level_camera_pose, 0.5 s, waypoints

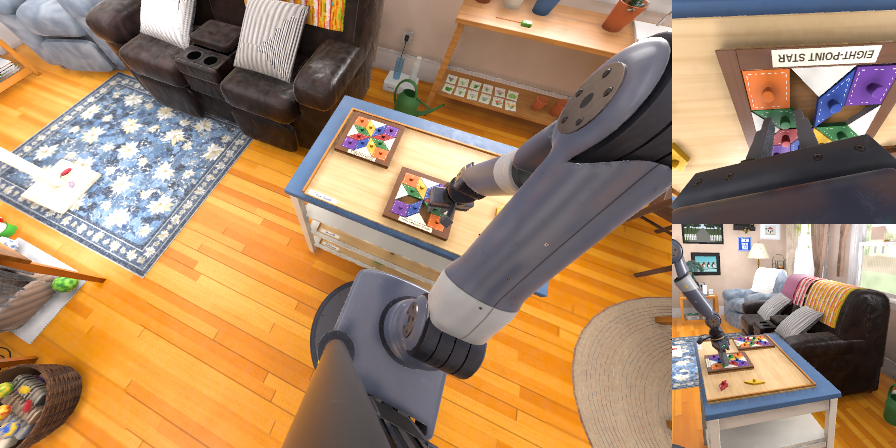R 331 652 345, 4 98 20, -99 1 17, 31. Base. Head 25 66. Camera 693, 0 91 41, 100 0 0
R583663336504598520401501517031 B500500500 E500500

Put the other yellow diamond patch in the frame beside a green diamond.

R584658336504598519402500520031 E500499
